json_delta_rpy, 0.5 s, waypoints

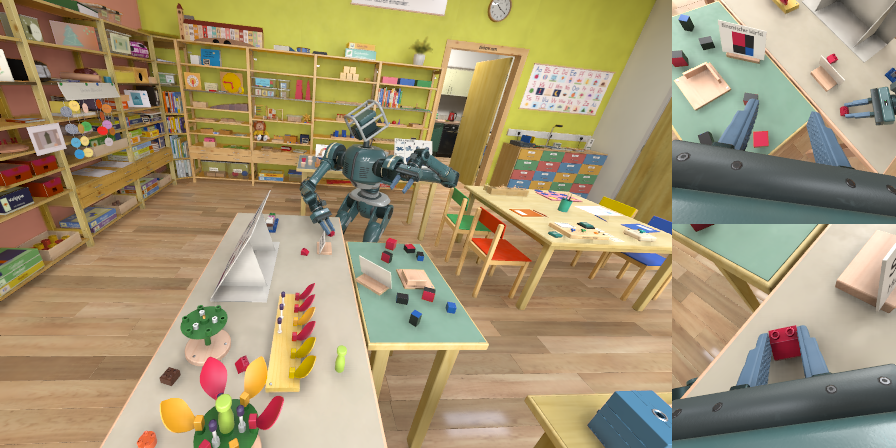R 538 134 23, 5 75 -66, 100 -6 0, 30. L 416 409 303, 74 -11 -67, -16 -99 -1, 56. Base. Camera 1610 866 695, -75 -49 -44, -58 81 9

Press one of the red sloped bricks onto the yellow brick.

{"right": {"position": {"x": 13.3, "y": -28.4, "z": 38.5}, "rotation": {"roll": 0.0, "pitch": 0.0, "yaw": -4.9}, "grip": 0.00}, "left": {"position": {"x": -0.1, "y": 0.2, "z": -0.2}}}
